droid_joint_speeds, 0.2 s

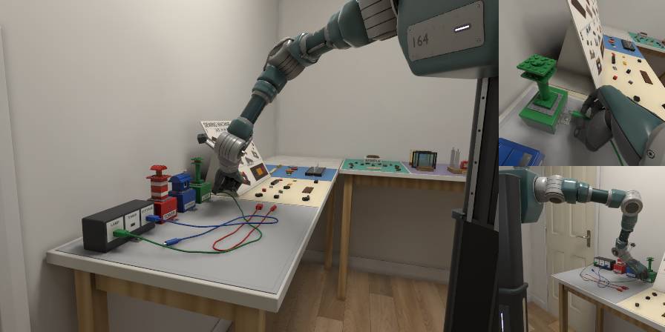R joints 67 76 -120 90 -140 69 4, 347 -589 29, 33 -27 -90, -62 -78 1, 1, tips 18 34 106, 19 56 107, 7 45 63, -10 43 56, -22 41 51. Torso joints 828. Base. Camera 524 428 281, -27 -95 -15, -96 27 1

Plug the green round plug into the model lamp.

[-0.01, 0.02, 0.00, -0.06, -0.08, -0.20, -0.12, 1.00, 0.000, 0.000, 0.000, 0.000, 0.000, 0.000, 0.000, 0.000, 0.000, 0.000, 0.000, 0.000, 0.000, 0.000, 0.000, 0.000, 0.000, 0.000, 0.00]
